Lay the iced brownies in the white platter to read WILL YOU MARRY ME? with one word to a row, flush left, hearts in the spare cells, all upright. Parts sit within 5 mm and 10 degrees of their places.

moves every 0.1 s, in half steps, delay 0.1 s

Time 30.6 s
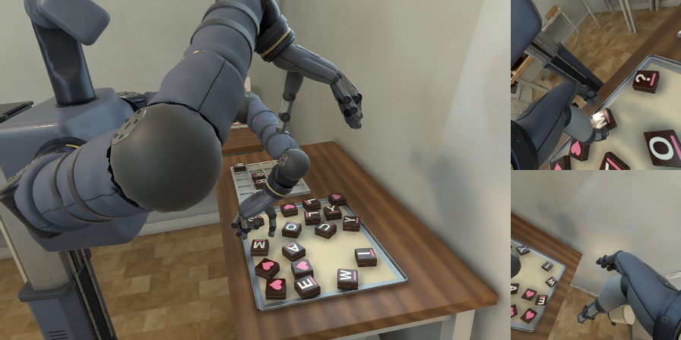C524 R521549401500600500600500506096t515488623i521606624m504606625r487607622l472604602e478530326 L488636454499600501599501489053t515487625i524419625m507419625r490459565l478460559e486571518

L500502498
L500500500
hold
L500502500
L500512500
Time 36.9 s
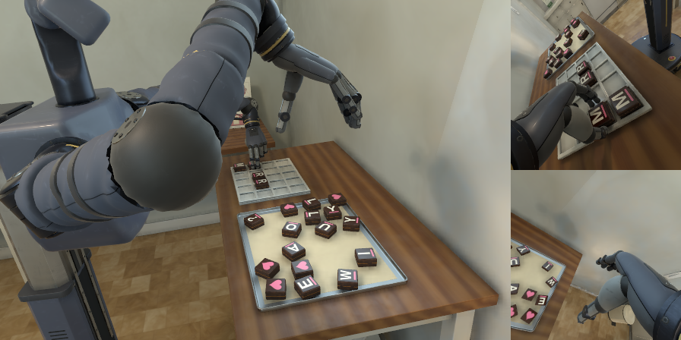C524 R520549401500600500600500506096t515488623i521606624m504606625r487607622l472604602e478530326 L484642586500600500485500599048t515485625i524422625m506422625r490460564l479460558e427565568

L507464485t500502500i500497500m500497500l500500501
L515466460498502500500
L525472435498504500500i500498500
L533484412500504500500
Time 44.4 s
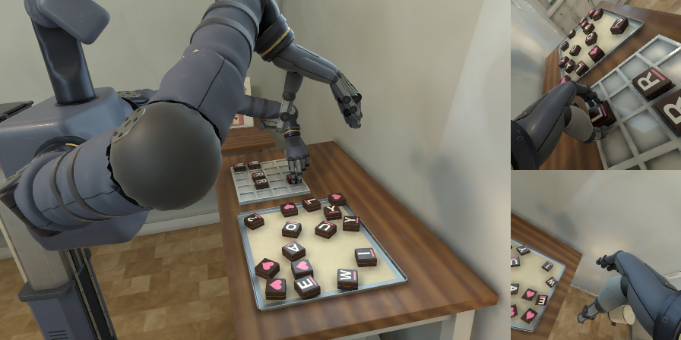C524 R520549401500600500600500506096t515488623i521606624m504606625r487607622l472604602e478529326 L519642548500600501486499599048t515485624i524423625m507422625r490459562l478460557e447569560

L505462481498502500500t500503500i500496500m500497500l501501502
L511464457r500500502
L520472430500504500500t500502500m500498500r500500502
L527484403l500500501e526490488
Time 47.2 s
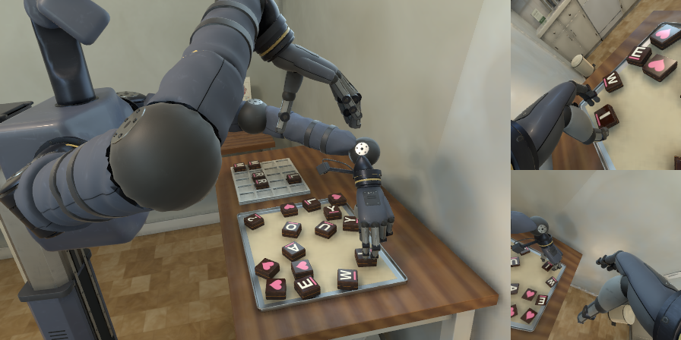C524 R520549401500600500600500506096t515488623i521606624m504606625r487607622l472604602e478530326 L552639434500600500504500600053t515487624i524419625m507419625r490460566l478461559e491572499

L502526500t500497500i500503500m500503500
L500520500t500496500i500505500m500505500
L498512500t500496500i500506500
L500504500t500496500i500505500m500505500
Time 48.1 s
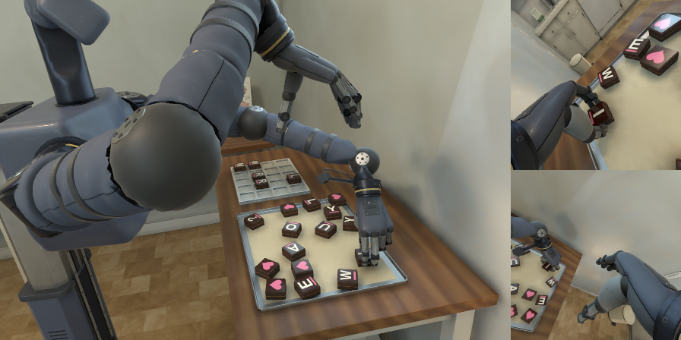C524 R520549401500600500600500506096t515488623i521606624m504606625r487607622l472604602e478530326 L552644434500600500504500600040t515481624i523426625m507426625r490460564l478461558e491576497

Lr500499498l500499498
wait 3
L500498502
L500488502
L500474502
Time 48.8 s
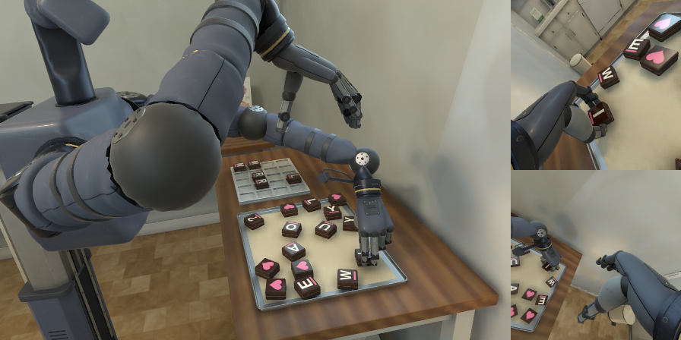C524 R520549401500600500600500506096t515488623i521606624m504606625r487607622l472604602e478530326 L552644434500600500504500600039t515481624i524427625m507427625r490459561l478460555e491576497

L499460506500496500500
L495454517500488500500e498464546
L488458545500470500500e490454583
L483466574500452500500e475446613
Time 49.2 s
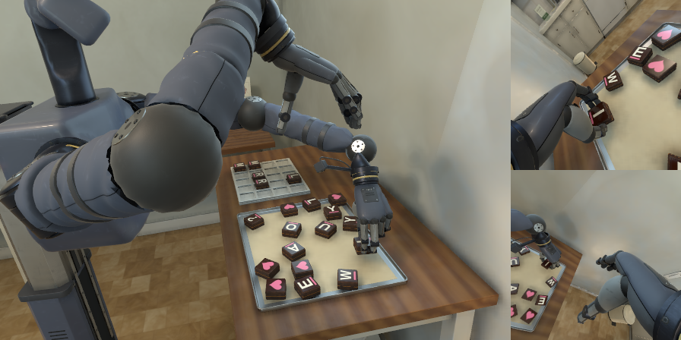C524 R521549401500600500600500506096t515488623i521606624m504606625r487607622l472604602e478530326 L551636437500600500497500600038t515480624i524427625m507427625r490459561l478460555e491571503

L477478602500434500500
L470492615500424500500
L470498602498430502500e448426589
L473498587498438502500e458424556
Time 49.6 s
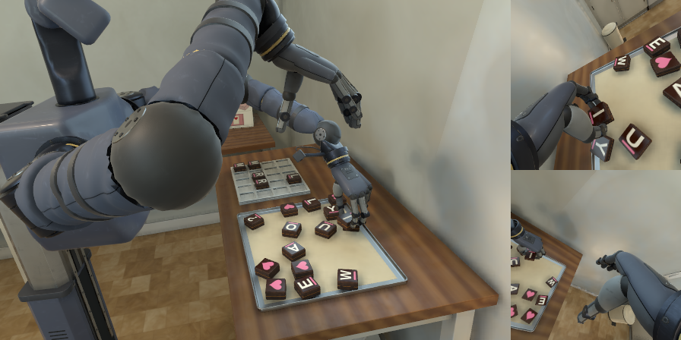C524 R520549402500600500600500506096t515488623i521606624m504606625r487607622l472604602e478530326 L546632460501600501449500586038t515480624i524427625m507427625r490459561l478460555e482557529

L476498581500442502500e463430538
L478500580500446502500e461456540
L478500580500446502500e454498553
L478500581500444502500e447532564
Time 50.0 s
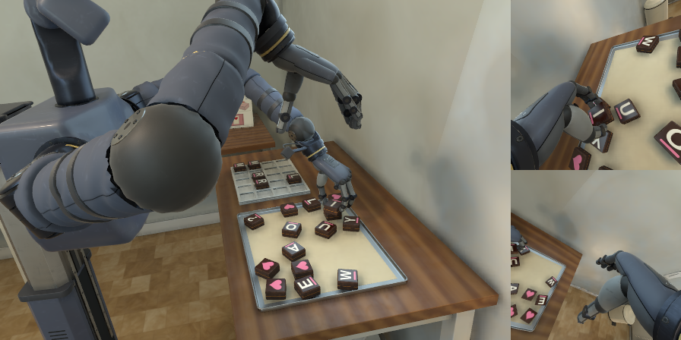C524 R521549401500600500600500506096t515488623i521606624m504606625r487607622l472604602e478530326 L540632477500600500418500557038t515480624i524427625m507427625r490459561l478460555e473544539

L477500600500432500500e433546572
L474500617502422500500e433536562
L471498623502418500500e439520547
L469498623502416500500e445514537
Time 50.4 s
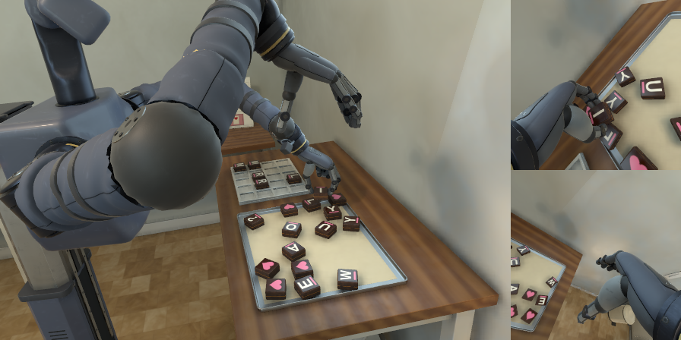C524 R520549402500600500600500506096t515488623i521606624m504606625r487607622l472604602e478530326 L534632501499600500400499507038t515480624i524427625m507427625r490459561l478460555e459551554

L471498623502416500500e450510532
L471500623500416500500e459508524
L471502623500416500500e467504517
L471502625502418500500e478504510
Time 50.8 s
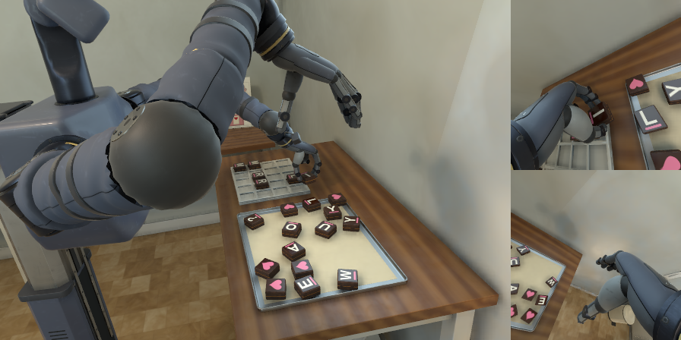C524 R520549401500600500600500506096t515488623i521606624m504606625r487607622l472604602e478529326 L527632527500600499416500447038t515480624i524427625m507427625r490459561l478460555e447554561

L471500625502418502500
L469502623502416502500
L469506621502418502500
L472506617500422502500e502504498
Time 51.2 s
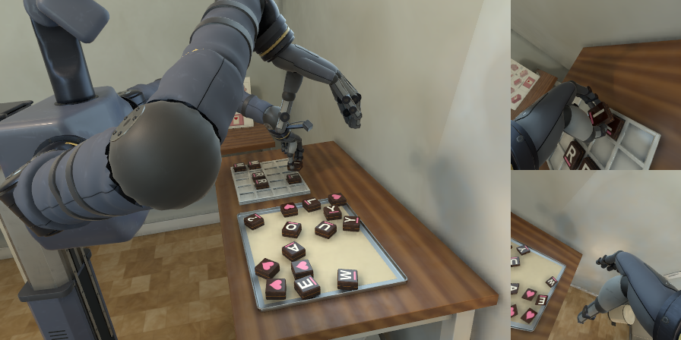C524 R520549401500600500600500506096t515488623i521606624m504606625r487607622l472604602e478529326 L520632555500600500463500407038t515480624i524427625m507427625r490459561l478460555e442555563

L477508600500432502500e509498495
L483506578502446500500
L487504551502464500500
L493502527500480500500
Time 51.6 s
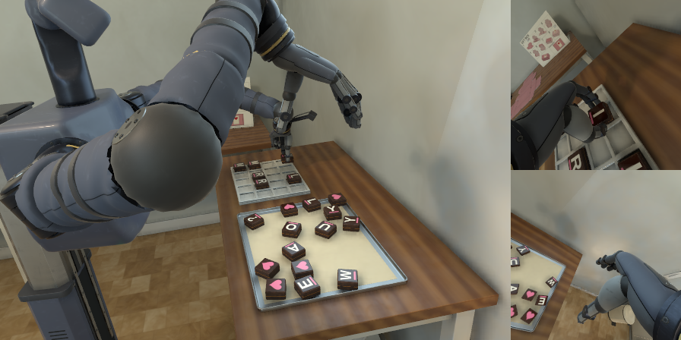C524 R521549402500600500600500506096t515488623i521606624m504606625r487607622l472604602e478530326 L515634575500600500510500400038t515480624i524427625m507427625r490459561l478460555e442556563

L498500510
hold
hold
L500500500502500500500
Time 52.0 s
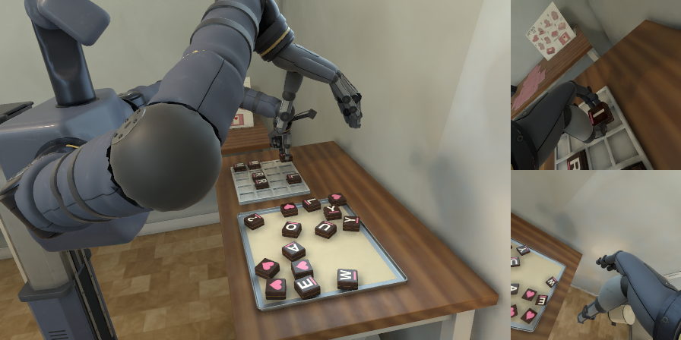C524 R520549401500600500600500506096t515488623i521606624m504606625r487607622l472604602e478530326 L514634577500600500515500401038t515480624i524427625m507427625r490459561l478460555e443556563

L500502500
L498516500
L498532498
L500540500
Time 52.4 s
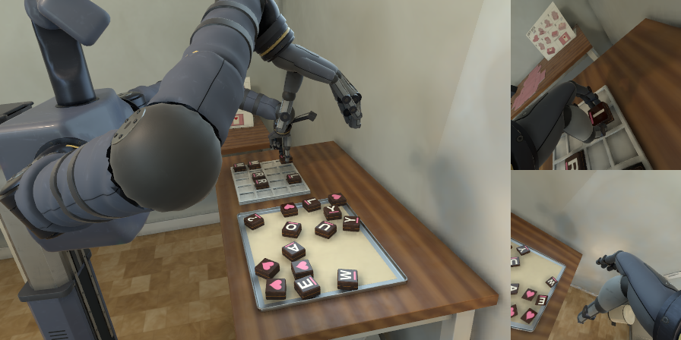C524 R520549401500600500600500506096t515488623i521606624m504606625r487607622l472604602e478530326 L514637577500600500515500401038t515480624i524427625m507427625r490459561l478460555e444557563

L500538500t500497500r500500499
L500526500t500499500i500501500m500501500r500500499
L500510498t500501500i500499500m500499500r500500501
Lt500502500i500498500m500498500r500500501
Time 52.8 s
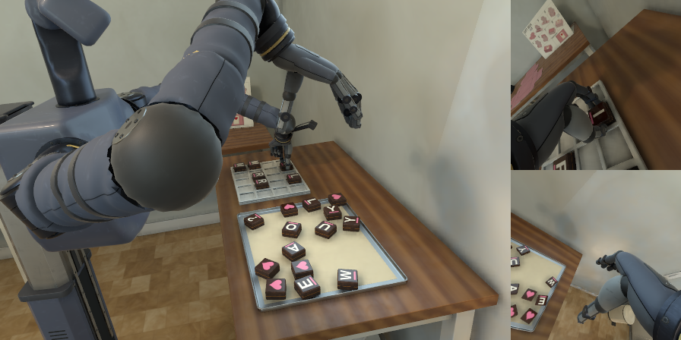C524 R521549402500600500600500506096t515488623i521606624m504606625r487607622l472604602e478530326 L514643577500600500515501401038t515481624i524427625m507427625r490459561l478460555e446560562

L498502500498498500500t500504500i500496500m500496500
L500502500
L500500500500500500500t500502500i500497500m500497500r500500501l500500501
L500498500i500497500
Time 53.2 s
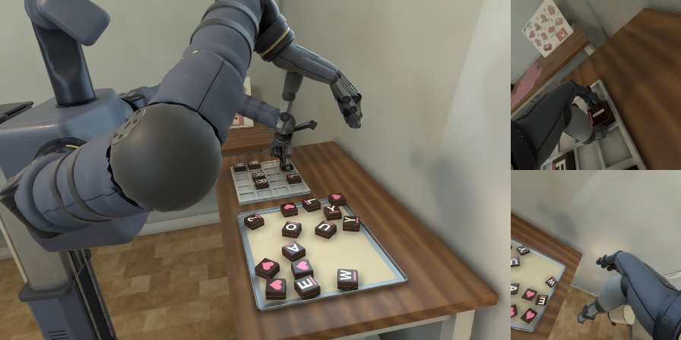C524 R520549401500600500600500506096t515488623i521606624m504606625r487607622l472604602e478530326 L514644577500600500516500401046t515484624i524424625m507424625r490459562l478460555e446560562

L500488502i500497500
L500478500i500499500r500500501l500500501
L499470492500504500500r500500502
L501464480500510500500t500503500i500498500m500497500l500500502
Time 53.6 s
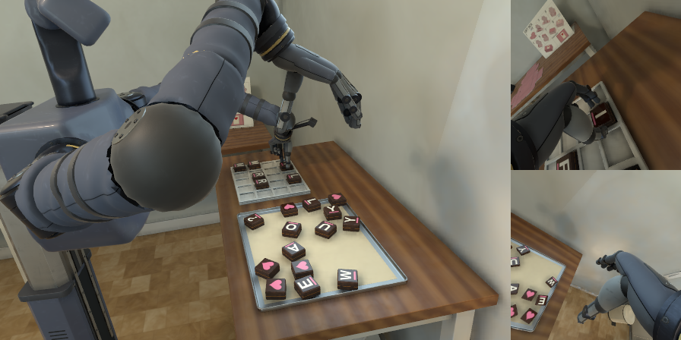C524 R520549401500600500600500506096t515488623i521606624m504606625r487607622l472604602e478530326 L514640577500600500515500401048t515484624i524421625m507422625r490459563l478460557e445559562

L507464457500524500500r500500502e489484504
L514472429500538500500l501500501e496482501
L519484402500550500500e502488498
L520494384500560500500r500500501l501501501e507494497
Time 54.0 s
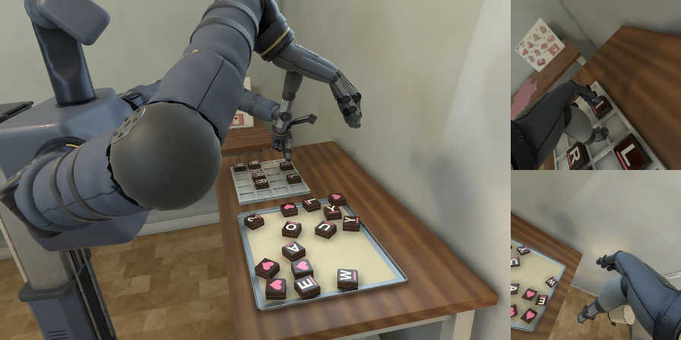C524 R520549402500600500600500506096t515488623i521606624m504606625r487607622l472604602e478530326 L516634565500600500493500400053t515487624i524419625m507419625r490459565l478460558e443556563

L521498378500566500500e515496492
L521500378500566500500e522494490
L523502378498566500500e527496486
L523504378498566500500e534498481
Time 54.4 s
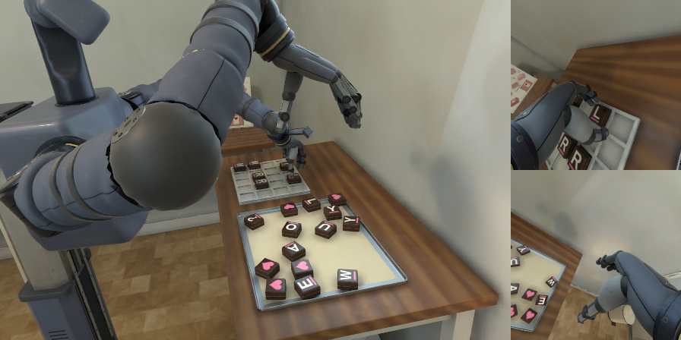C524 R520549401500600500600500506096t515488623i521606624m504606625r487607622l472604602e478529326 L522633538500600501446501416053t515487624i524419625m507419625r490459566l479461559e446555561

L520506380500564500500e538500478
L520510384500560500500e541498476
L517512401498552500500
L513512423498542500500
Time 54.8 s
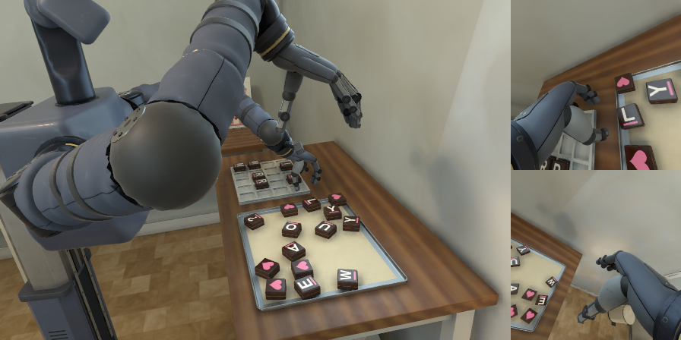C524 R520549401500600500600500506096t515488623i521606624m504606625r487607622l472604602e478529326 L527635512500600501414501450053t515487624i524419625m507419625r490459566l479461559e455554556

L509510449498528500500
L505506472500516500500
L502502490
L500500498
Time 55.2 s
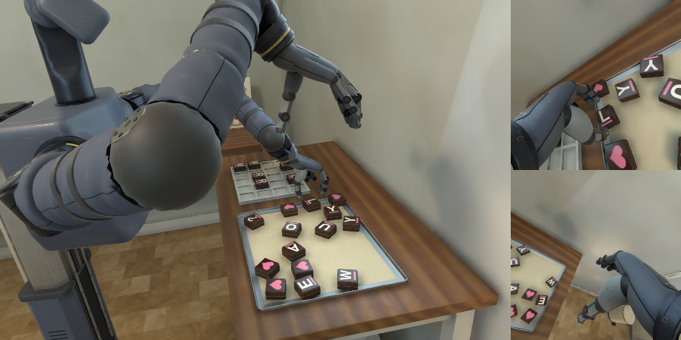C524 R520549401500600500600500506096t515488623i521606624m504606625r487607622l472604602e478529326 L528637502500600501406500467053t515487624i524419625m507419625r490459566l479461559e460555553

hold
hold
L500512500
L498524500t500496500i500503500m500503500
L498530500t500495500i500502500m500502500r500500499
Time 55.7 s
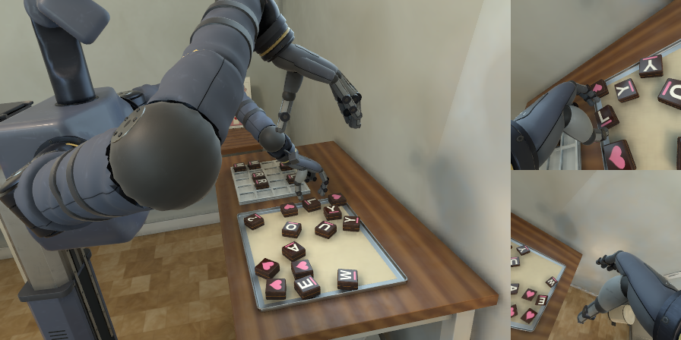C524 R520549401500600500600500506096t515488623i521606624m504606625r487607622l472604602e478529326 L528638502500600500406500467053t515487624i524419625m507419625r490459566l479461559e460556553

L500526500t500497500i500503500m500503500r500501500e505508497
L500520500t500496500i500505500m500505500e507504495
L500510500t500496500i500505500e502502498
L500504500i500505500m500505500
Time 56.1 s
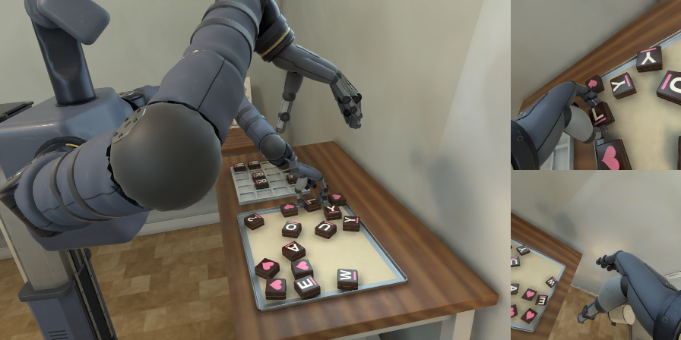C524 R520549401500600500600500506096t515488623i521606624m504606625r487607622l472604602e478530326 L528644502500600500406500467045t515483624i524423625m507423625r490460566l479461559e462558552

Lt500499500i500501500m500501500r500499500
L500502500t500497500i500501500m500501500r500499498l500500499
Lr500500497l500500498
Lt500495499i500503499m500502499r500500497l500500497
Lm500503499r500500497
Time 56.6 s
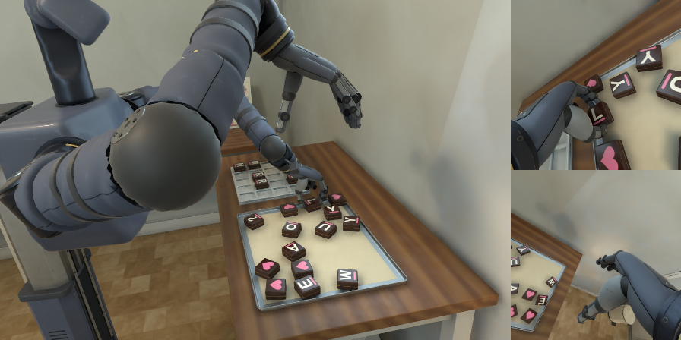C524 R520549401500600500600500506096t515488623i521606624m504606625r487607622l472604602e478530326 L528644502500600500406500467041t515482624i524426626m507426625r490460564l479461558e462558552

Ll500499498
Lr500499498
hold
L498488500t501496500
L500474502
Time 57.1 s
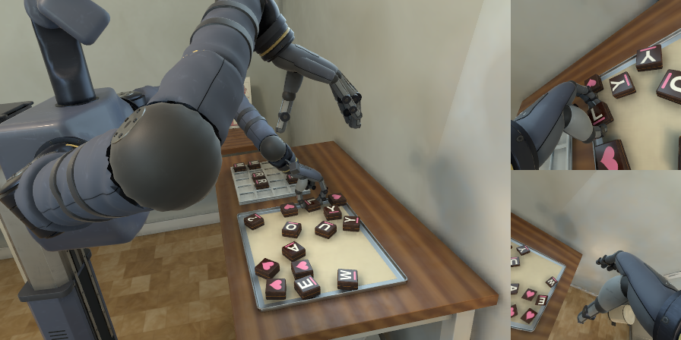C524 R520549401500600500600500506096t515488623i521606624m504606625r487607622l472604602e478530326 L528644502500600500406500467039t515480624i524427625m507427625r490459561l478460555e462558552

L499460508
L497454518500502500500
L493458543500504500500e457476529
L486466571500506500500e432482543
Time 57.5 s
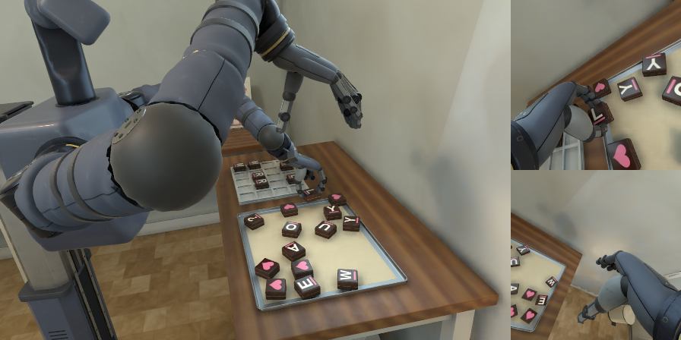C524 R521549401500600500600500506096t515488623i521606624m504606625r487607622l472604602e478530326 L528635505500600500405500468038t516480624i524427625m507427625r490459561l478460555e458555554

L482480596498508500500e415496546
L479492612498510500500e403512546
L478500620500510500500e402524540
L479500622500510500500
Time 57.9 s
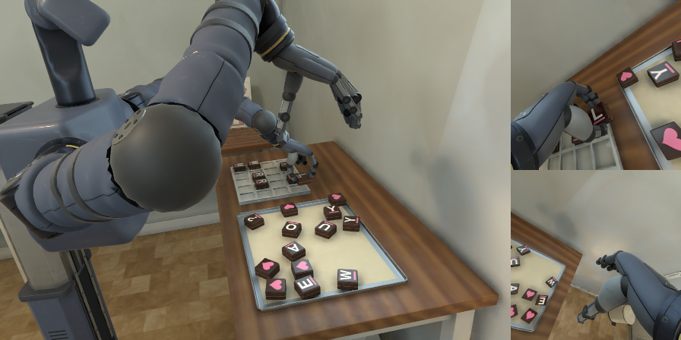C524 R520549402500600500600500506096t515488623i521606624m504606625r487607622l472604602e478530326 L523632527500600500404500474038t516480624i524427625m507427625r490459561l478460555e440554564

L480504620500512500500
L481506612502510500500
L482506596502508500500
L485506577500508500500
